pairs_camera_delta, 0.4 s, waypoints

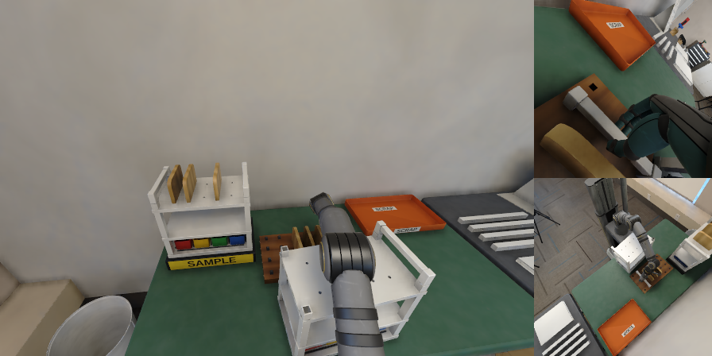R 254 246 834, -14 86 50, 98 6 18, 16, tips 13 25 105, 18 54 105, 3 54 105. Base. Camera 1439, 0 -86 -52

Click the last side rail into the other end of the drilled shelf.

grip=-16 thumb thumb_x=+0 thumb_y=+10 thumb_z=-1 index index_x=+0 index_y=-5 index_z=-1 middle middle_x=+1 middle_y=-5 middle_z=+0 | base forward=+0 left=+0 turn_left=+0.0
